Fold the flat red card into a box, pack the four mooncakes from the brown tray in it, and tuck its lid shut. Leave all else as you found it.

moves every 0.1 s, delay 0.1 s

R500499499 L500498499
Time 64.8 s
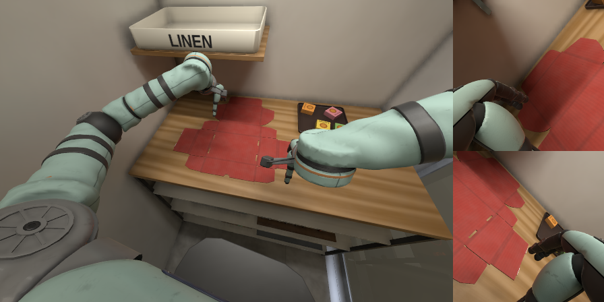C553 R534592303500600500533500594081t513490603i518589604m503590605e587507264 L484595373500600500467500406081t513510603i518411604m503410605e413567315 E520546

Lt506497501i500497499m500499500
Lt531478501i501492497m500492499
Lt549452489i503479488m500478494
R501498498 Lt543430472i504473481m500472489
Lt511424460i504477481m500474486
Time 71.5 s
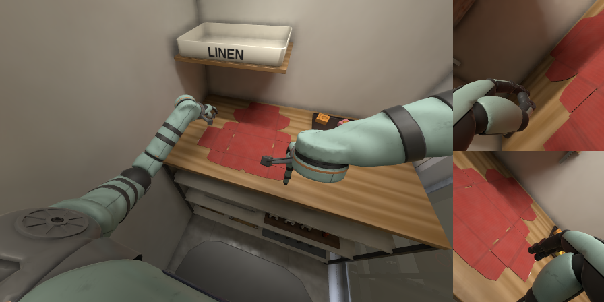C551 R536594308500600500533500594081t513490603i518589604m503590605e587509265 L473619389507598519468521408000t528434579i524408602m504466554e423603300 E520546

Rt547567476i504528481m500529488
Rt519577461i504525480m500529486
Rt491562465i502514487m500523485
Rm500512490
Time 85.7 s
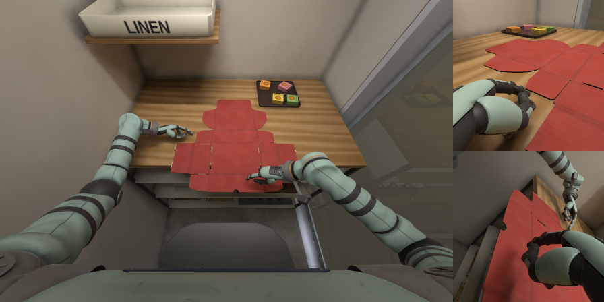C558 R528635299490599503408490537000t527566579i524592602m505534554e607605242 L447642349558571460443499418000t528434579i524408602m504466554e412604276 E500552

R500517503 L503502498493501489500
R500514501
R500511500 L500499498
R500510499 L500498498500500500500
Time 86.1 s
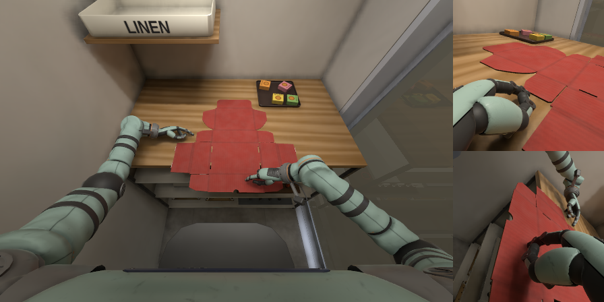C558 R528642301490599503408490537000t527566579i524592602m505534554e605607240 L448643348565560454443500418000t528434579i524408602m504466554e414602280 E500552

R500507499 L504499499
R500502499 L512499499
R500500499 L518499499
L520499499
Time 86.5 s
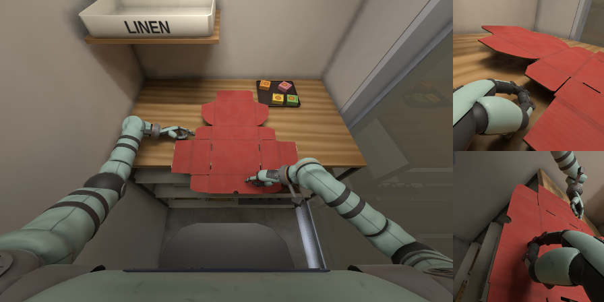C558 R528645301490599503408489537000t527566579i524592602m505534554e604608239 L450643348565560454443500418000t528434579i524408602m504466554e415602280 E500552

R500495499 L516499499
R500488500e500499503
R500483505
R499481512
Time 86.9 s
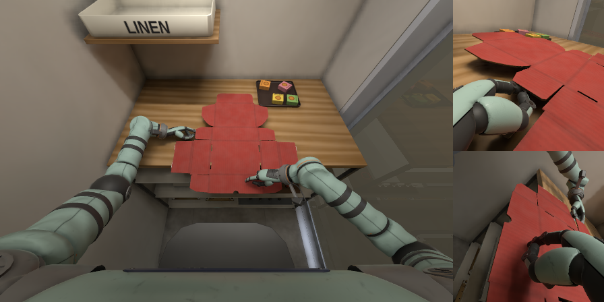C558 R528643301490599503408489537000t527566579i524592602m505534554e604607240 L456643348565560454443499418000t528434579i524408602m504466554e417604279 E500552

R499483524
R498487537 L500498499
R496491545
R495495547e481497538
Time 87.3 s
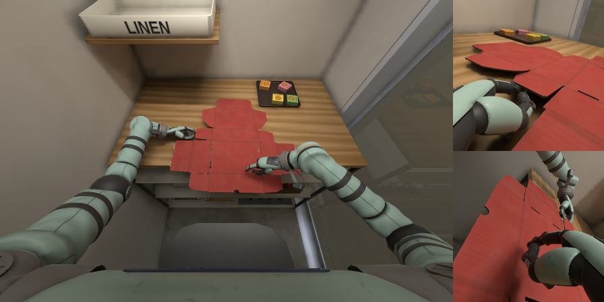C558 R528637312490599503408490537000t527566579i524592602m505534554e604605251 L456643348565560454443500418000t528434579i524408602m504466554e417604279 E500552

R495501541e480500529 Li500500499
R497509528
R499513515 L500498498
R500513506 Li500501500m500500499
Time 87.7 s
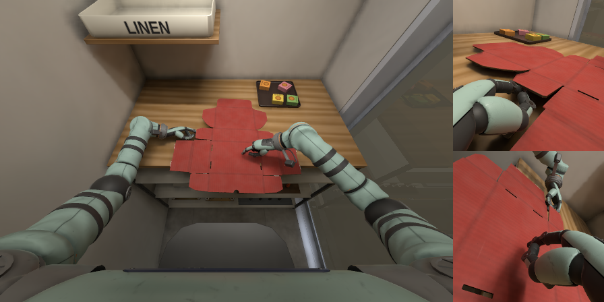C558 R526638329490599502408490537000t527566579i524592602m505534554e596604263 L456643348565560454443500418000t528434579i524408602m504466554e418604279 E500552

R500511501
R500510499
R500508499
R500507499
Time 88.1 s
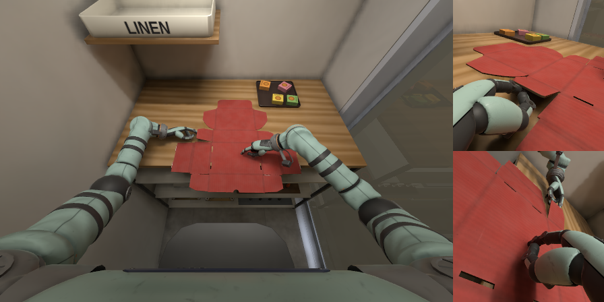C558 R526643331489599504408489537000t527566579i525594601m505534554e594606264 L456643348565560454443500418000t528434579i524409602m504466553e417604279 E500552

Li500500501
hold
Ri499496502
Li501498500
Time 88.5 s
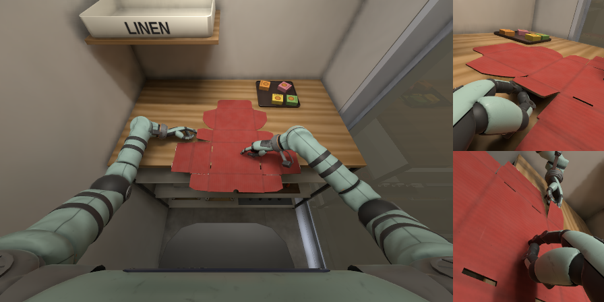C557 R526643332487599504408487537000t527566579i525595601m505534554e594606264 L456643349565560454443500418000t528434579i523409602m504466553e417604280 E500552

Ri498495502
Ri498494502 L498500500
Ri498494503 Li501501500
hold
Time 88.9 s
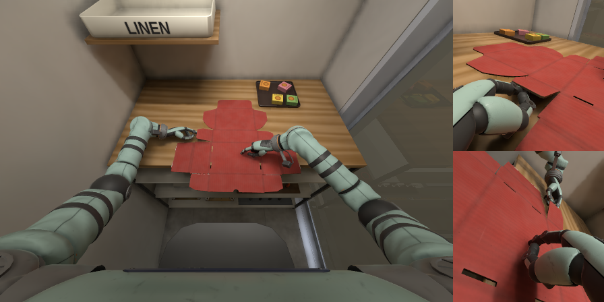C557 R526643332487599504408487537000t527566579i525595601m505534554e594606264 L456644349565560454443500418000t528434579i524407602m504466553e417604280 E500552

Ri498493503 Lm500500501
Li501499499
Ri498492503 L500497500501500501500i501498499
Ri498493502 L504486502504502505500
R500506499 L508476504507505508500
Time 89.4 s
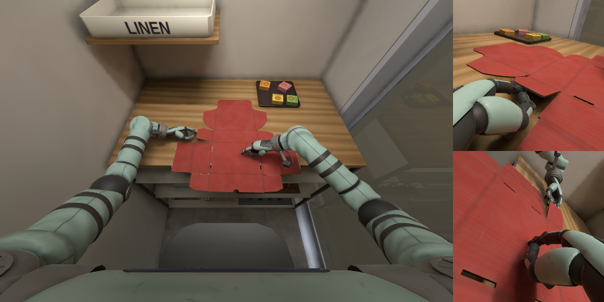C557 R526643332487599504408486537000t527566579i525594601m505534554e594606264 L456643349564562455442500418000t528434579i524408602m504466554e417604280 E500552

Ri498492503 L514474503509506510500
L519476502510506510500
Ri497491503 L523482502510506510500
L525487502510506510500
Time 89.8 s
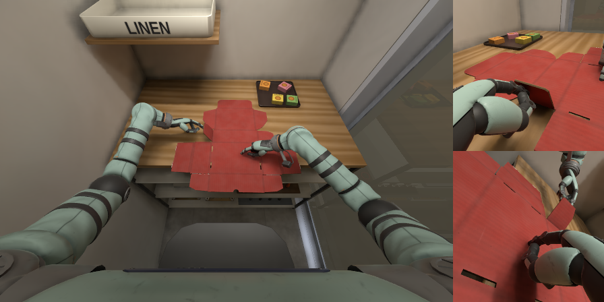C557 R526643332487599504408486537000t527566579i525594601m505534554e594606264 L463633350549577459435501424000t528434579i524407602m504466554e417604280 E500552

L527494502510506510500
Ri497490503 L528501501510506510500
L526507501510505510500i501500499
L523512501510505510500
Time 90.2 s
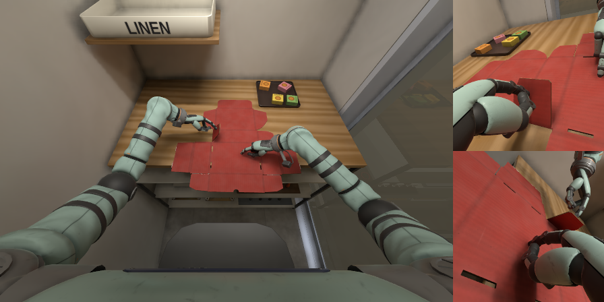C557 R526643332487599504408486537000t527566579i524594601m505534554e594606264 L474632352532589469429501430000t528434579i524407602m504466554e421604281 E500552

Ri498490504 L517518501509506510500
L513520501509506510500i500501500
Ri498489504 L507513501506503506500i500501500
L501504500502501502500i499500500
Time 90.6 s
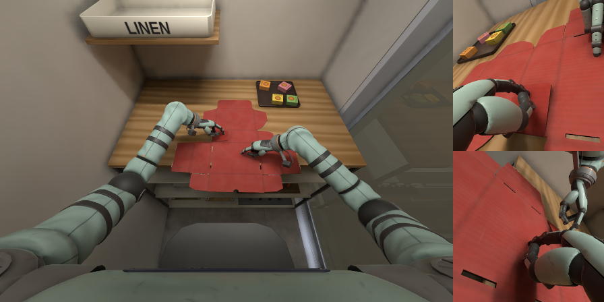C557 R526643332487599504408486537000t527566579i524594601m505534554e594606264 L481640353517596479423500436000t528434579i525408601m504466554e427605282 E500552

hold
Ri498488504 L500502500i499501501
hold
Li498501501
hold
Li498501501
Ri498489503
Li498500501
hold
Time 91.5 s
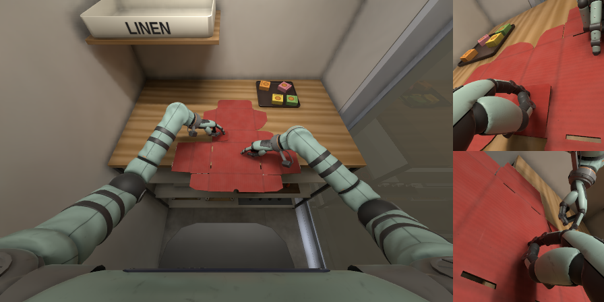C557 R526643332487599504408486537000t527566579i524593602m505534554e594606264 L481640353517597481423501436000t528434579i524408602m504466554e427605282 E500552

Ri498488503 Li499499500
R501504500 L499499499
R504493501i498487503 L498481497i499498500e497499501
R509482503 L495459493i499499500e491496503
R516482504495503501500i499491502 L489452483
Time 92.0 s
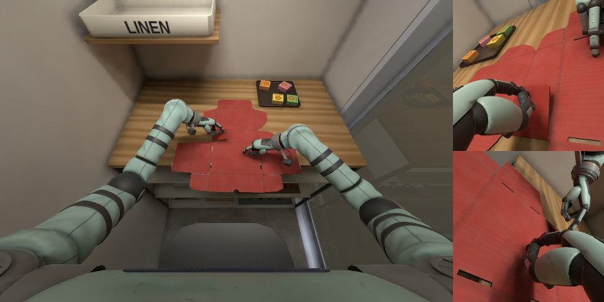C558 R527641332488599503408488537000t527566579i523584604m505534554e595605264 L480634351516597480423500436000t528434579i524406602m504466554e427605280 E500552

R521488505489507505500i501506499 L484457472i501499499
R523492506487508507500i502511498 L488475463502503500500i501499499
R524494508487509508500 L495494458505507501500i501500500
R524496508486509509500i501506498 L500507455506509501500i500502500e490519468
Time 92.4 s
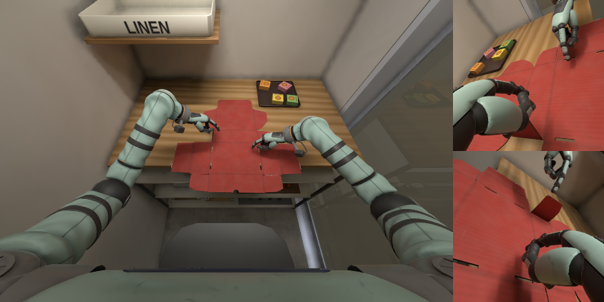C558 R536636335480597490413487547000t527566579i523589603m505534554e599600266 L476620339515597483421501438000t528434579i524406602m504466554e417606277 E500552

R524496508486509509500 L504514453507509501500e495522463
R524495508487508508500 L507518453508510501500i500501500e497521460
R524495508487508508500 L509521454508510501500e499520459
R522498508487509508500 L509521455508510501500e501517458
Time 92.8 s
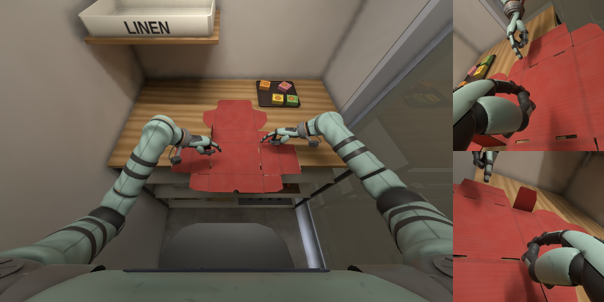C558 R546634338465590473422488561000t527566579i524592602m505534554e601597267 L478627320511599494413507451000t528434579i524408602m504466554e414615261 E500552

R521503509487509508500 L509521457507509501500e502514458
R521505509486509509500 L508523465505507501500e503511462
R521507509486509509500 L505525475503505500500e503508469
R521508510487508508500 L501521487502503500500e502505480
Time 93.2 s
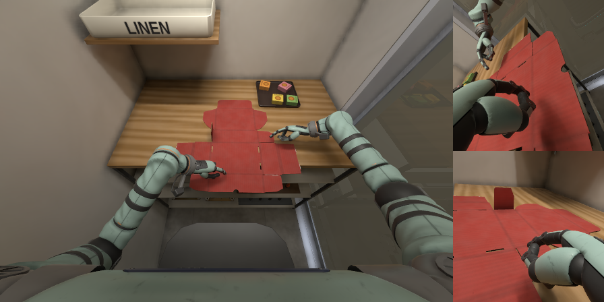C558 R556636342448576461433492573000t527566579i524592602m505534554e600595271 L481638304509600503408510462000t528434579i524408602m504466554e415621243 E500552

R520508511488508507500 L500515495e502502489
R515513511489508506500 L499512498
R507518508491506505500 L499511499
R494512504495503502500 L499507499
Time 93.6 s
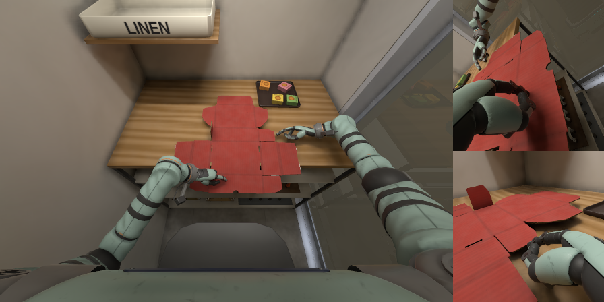C558 R563641347435562455442499582000t527566579i524592602m505534554e594592280 L481645301509599504407510464000t528434579i524407602m504466554e415623236 E500552

R484503500
R480500498
R481499498 L500498499i500502501
R488499499 L500492500
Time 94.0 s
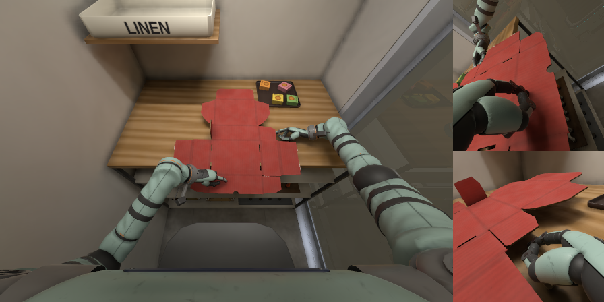C558 R556643348434560455443500582000t527566579i524592602m505534554e590593282 L482646301510599504407510464000t528434579i524407602m504466554e416623235 E500552

L500485502
L499481509
L500481518
L502485531i500499500e507495534
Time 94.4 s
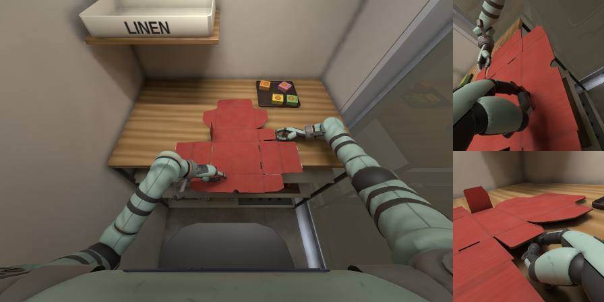C558 R555643348434560455444500583000t527566579i524592602m505534554e589594281 L482640304509599504407510464000t528434579i524409602m504466554e415622240 E500552

L503490542e512493539
L505494547e513490541
R499498499 L506497546e514488538
L504505535
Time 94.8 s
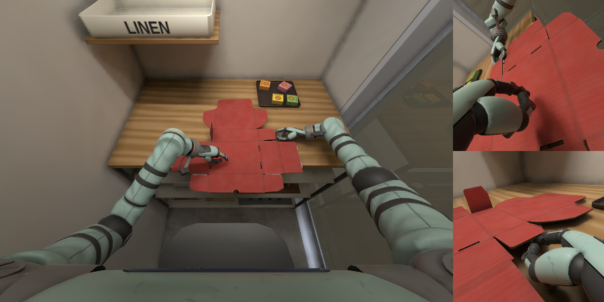C558 R555643348434560455444500583000t527566579i524592602m505534553e590594281 L484637323509600503407510464000t528434579i524407602m504466554e419619256 E500552

Rm499500500 L501513521
Ri501500500 L499514510
L499512504
L500511500i500499499
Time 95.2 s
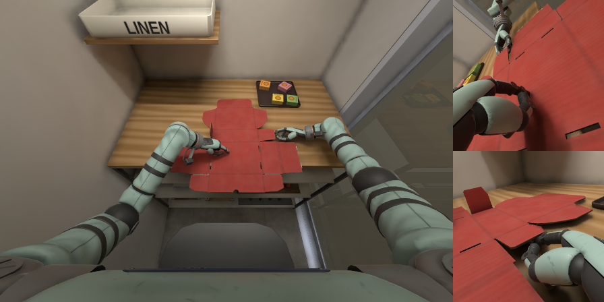C558 R555643347434560455444500583000t527566579i524592602m504534553e590595281 L484642332509600503407510464000t528434579i524407602m504466554e422616263 E500552

L500510499i500499499
Ri501499500m501500500
Li499504501
L501506500i499504501
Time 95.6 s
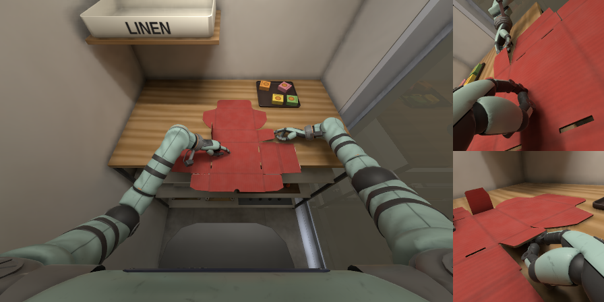C557 R555643348434560455444500583000t527566579i524592602m504534553e590595282 L485644333512599504408513464000t528434579i525403600m504466554e423617262 E500552

Li499506502
Li498507503
Ri500501500 Li498508504
R500499500 Li498509504
R500500501 L500506499i498508504
Ri500501500 Li498506503
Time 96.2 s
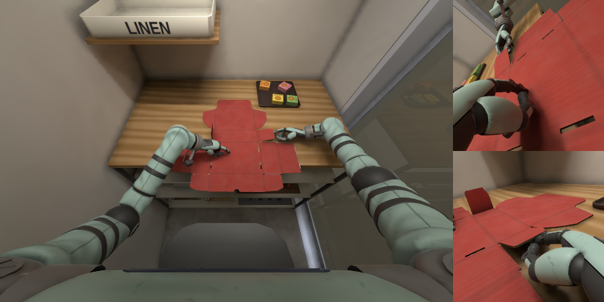C557 R555643348434560455444500583000t527566579i524592602m505534553e589594282 L485644333513599504408513464000t528434579i525404600m504466554e423617262 E500552

R500499500 Li498507503
Li498509503
Ri500501500 Li497509504
R499492501502499498500 Li497510504
R495481504506496494500
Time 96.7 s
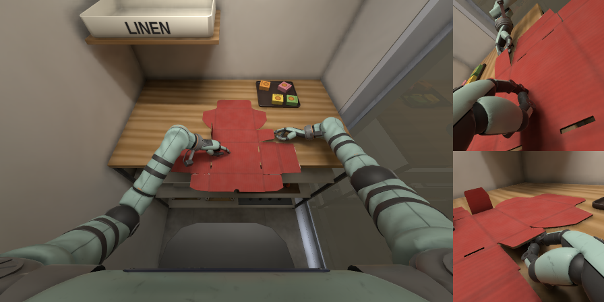C557 R554643348435561455443500582000t527566579i524593602m505534553e589594282 L485644333513599504408514464000t528434579i525405601m504466554e423617262 E500552

R490474505509495491500i500499500 Li497511504
R484474504510494489500 Li497510504
R479479503510494489500
R475484502510494490500i501502499 Li497512504
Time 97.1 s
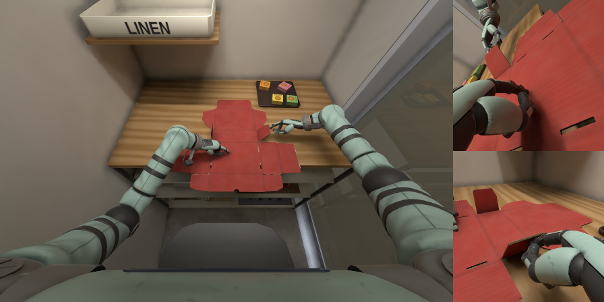C557 R550634350448575459437499578000t527566579i523591603m505534553e594592280 L485643333513599505408514464000t528434579i525405601m504466554e423617262 E500552

R473490502510494490500
R472497502509494490500i502502499 Li497512503
R473504502509495490500i502502499
R475510502510495490500
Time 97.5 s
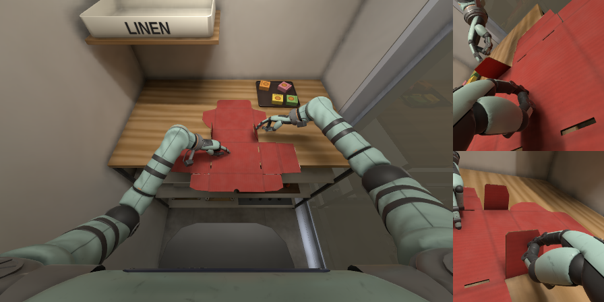C557 R538632352465588467430498571000t527566579i524592602m505534553e594591281 L485643333513599505408514464000t528434579i524406601m504466554e423617262 E500552

R479515502510494490500 Li497513504
R483519502510494489500
R489516501507495492500
R496508500503498496500
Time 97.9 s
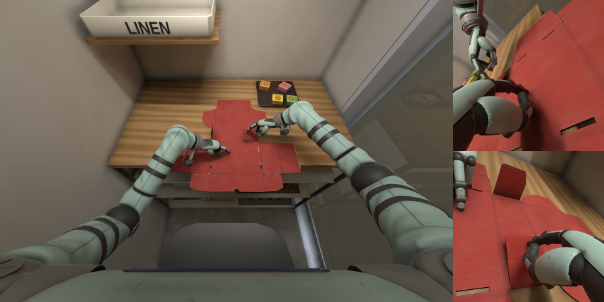C557 R531639353481596479424500565000t527566579i525593601m505534553e589594283 L485643333513599504408514464000t528434579i524406601m504466554e423617262 E500552

Ri499499500 Li497514504
hold
Li498515504
hold
Li498515505
Ri498498501
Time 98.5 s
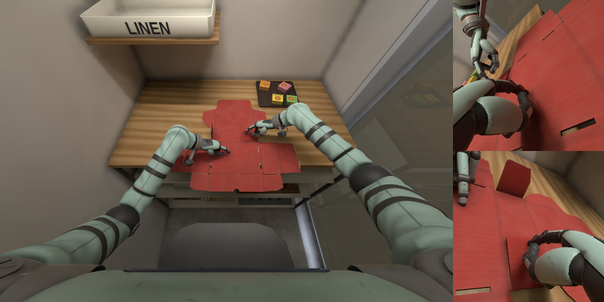C557 R530640353483597481423499564000t527566579i526594601m505534553e588594283 L485643333513599505408514464000t528434579i524406601m504466554e423617263 E500552

hold
R500501500499500499500 Li497516505
Ri498498501
Ri497498501
Ri497497501
R502490499502498498500i497497502 Li498515504
R505470497507494496500
R509456491511490495500
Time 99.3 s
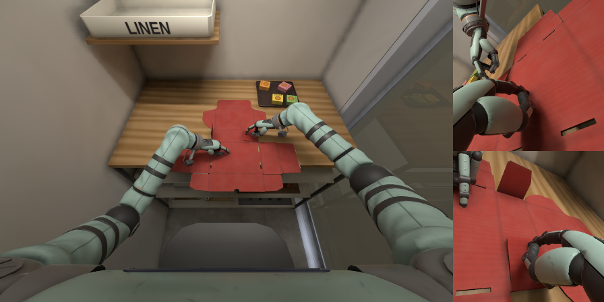C557 R530638353484597482423499563000t527566579i523592602m505534553e589594283 L485643333513599505408514464000t528434579i524406602m504466554e423617263 E500552

R514455483513489495500i501500500 Li497516504
R516465474513489496500i502501499
R514478465512489496500 Li497517504
R512489459512490495500i501501499 Li497517504
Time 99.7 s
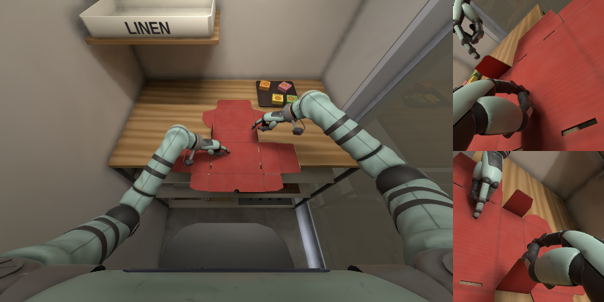C557 R536621346492600500413493550000t527566579i523591603m505534553e601588278 L485643333513599505408514464000t528434579i525407602m504466554e423617262 E500552

R509496455513490495500 Li497517504
R505502453512489496500 Li497517504
R500506454512489496500e515508462
R494511456512489495500e508513464
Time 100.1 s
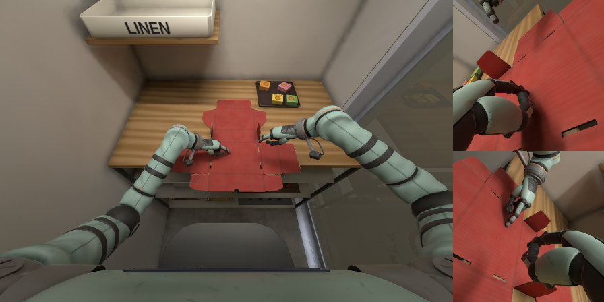C557 R540619328498598519406491534000t527566579i524592602m505534553e613588262 L485643333513599505408514464000t528434579i524407602m504466554e423617263 E500552

R487514457512489495500e503516466 Li497517504
R483516459513489495500e498518466 Li497518504
R482517459513489496500e495519464
R481518460512489496500e492520463
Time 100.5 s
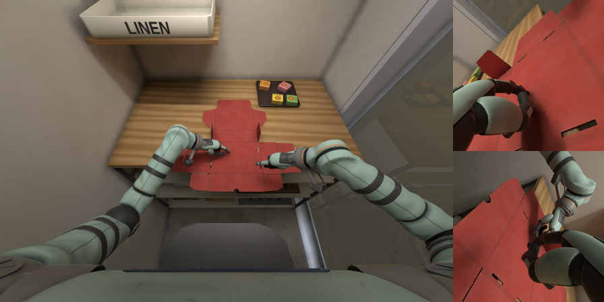C557 R536625310500592539402494517000t527566579i524592602m505534553e614595246 L485643333513599505408514464000t528434579i524407602m504466554e423617263 E500552

R480521461512489495500
R483523468511491496500
R487526479508494497500
R492525491505496498500
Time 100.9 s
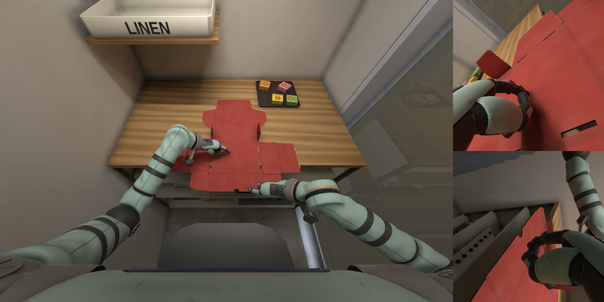C557 R528634294499583555400498500000t527566579i524592602m505534553e610603230 L485643333513599505408514464000t528434579i524407602m504466554e423617263 E500552

R497522503
R499515512 Li498518505
R499507518 Li498519505
R500495517498501500500
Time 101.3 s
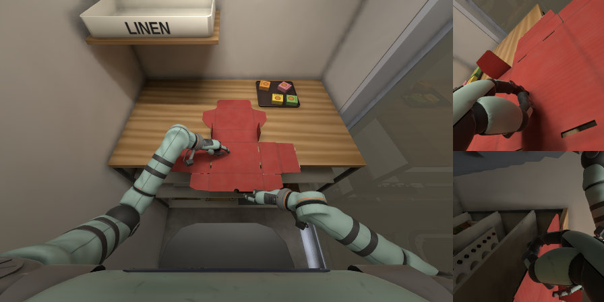C557 R526643294498581559400500497000t527566579i524592602m505534553e607606227 L485643333513599505408514464000t528434579i524407602m504466554e423617263 E500552

R500482509497504500500
R500475507496507500500
R501474509496507501500i497499501e495504510 Li499519504
R501475514496507501500i497499501e495503514
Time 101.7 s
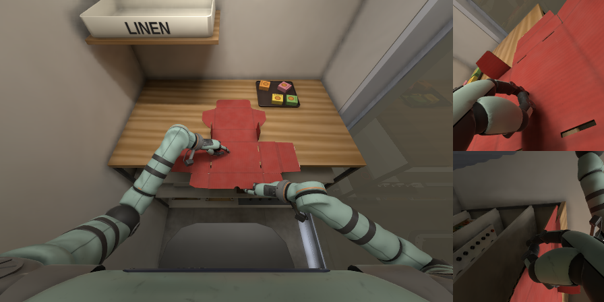C557 R526638298501583556400500501000t527566579i528592601m505534553e607606233 L485643333513599505408514464000t528434579i523407602m504466554e423617263 E500552

R502479518496508501500i495499501e496501520 Li500519504
R502483522496508500500i494498501e496500523
R502487524495508500500i493498501
R502492526495508500500i494497502 Li500519504
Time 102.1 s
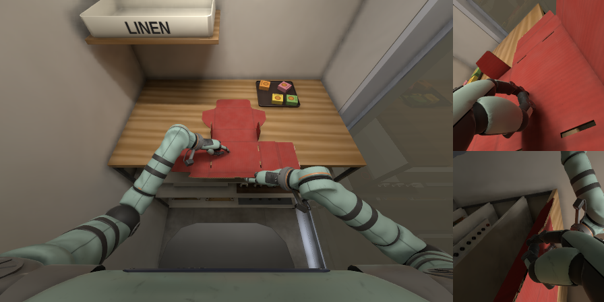C557 R527629304505586551401499510000t527566579i527594601m505534553e606606241 L485643333513599505408514463000t528434579i523407602m504466554e423617263 E500552

R503497526496508500500
R503503525496508500500i495497502 Li500519504
R503508524496508501500i495497501
R502508519497506500500
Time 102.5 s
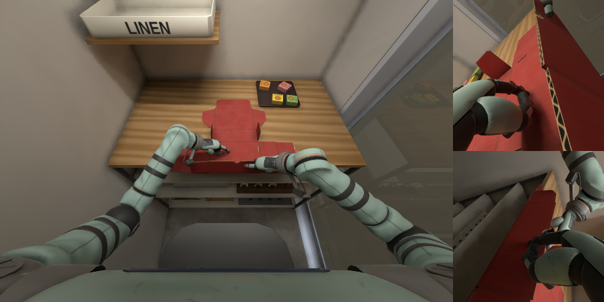C557 R528628314509590544402500520000t527566579i525595601m505534553e603606250 L485643333513599505408514463000t528434579i524407602m504466554e423617263 E500552

hold
R501500503500502500500i497496501
Ri498495501
hold
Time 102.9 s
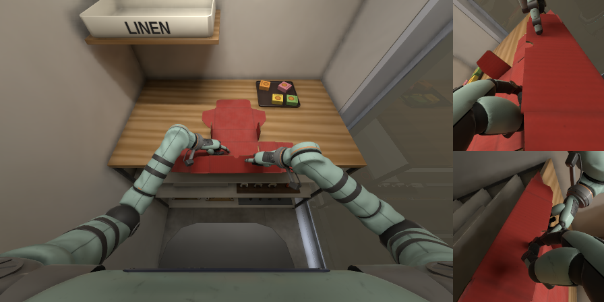C557 R528631318510591541403500525000t527566579i523594602m505534553e602606252 L485643333513599505408514463000t528434579i524408602m504466554e423617263 E500552

Ri499495502
Ri499495502
hold
Ri500496502
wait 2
Ri500497501
Ri500496501
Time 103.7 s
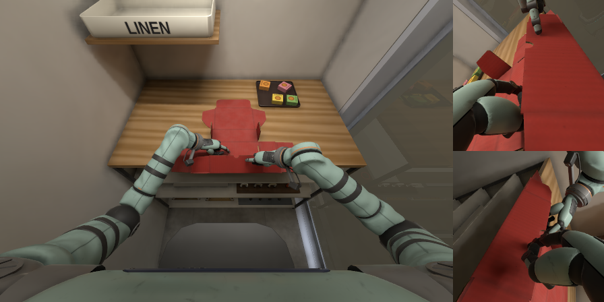C557 R529630319510591541403499525000t527566579i524591603m505534553e602606252 L485643333513599505408514463000t528434579i524408602m504466554e423617263 E500552

Ri501496501
Ri501497500
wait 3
R508494489497502500500i500497501
R517490477494503501500e516491484
R519493471493503501500e519490478
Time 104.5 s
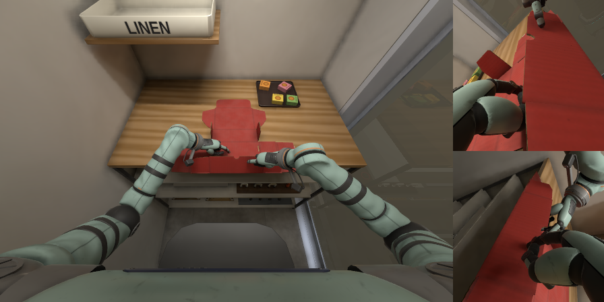C557 R531629315510592538404499527000t527566579i525590602m505534553e603605251 L485643333513599505408514463000t528434579i525408602m504466554e423617262 E500552

R519498470493503501500i499499501e519489475
R521504473493503502500i499500500e519488473
R523508478493503502500i500503499e518487472
R527510485493503502500i500503499e518483475
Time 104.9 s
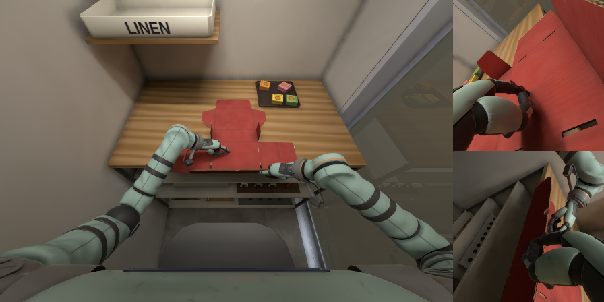C557 R540630303509596528405499531000t527566579i524589603m505534553e611600240 L485643333513599505408514463000t528434579i524408602m504466554e423617263 E500552

R532510492493503502500i500503499e518479479
R537513501493502501500e515480486
R537516509494501501500
R523510508
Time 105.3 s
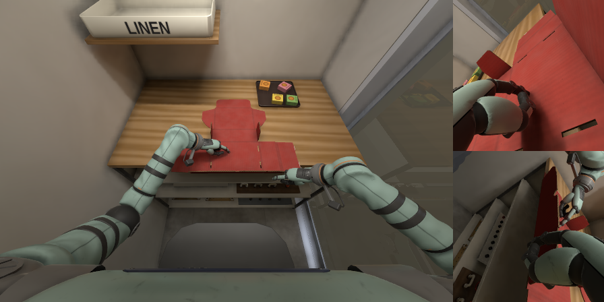C557 R555636301506598518406500534000t527566579i524592602m505534553e619592231 L485643333513599505408514463000t528434579i524408602m504466554e423617263 E500552

R507502503499500500500
hold
hold
hold
R499499500
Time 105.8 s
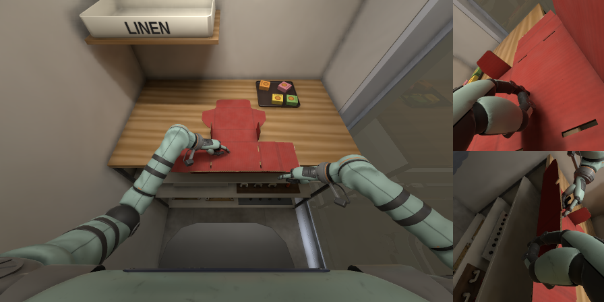C557 R559637302506599516406500534000t527566579i524592602m505534553e620590230 L485643333513599505408514463000t528434579i524408602m504466554e423617263 E500552

R498499500
hold
R498499500
hold
hold
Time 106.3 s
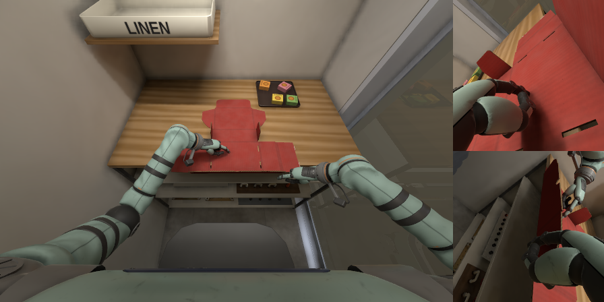C557 R558638302506599516406500534000t527566579i524592602m505534553e620590231 L485643333513599505408514463000t528434579i524408602m504466554e423617263 E500552

R500497512498500501500
R499494523496501502500
R496493528493501503500
R493493528491501503500
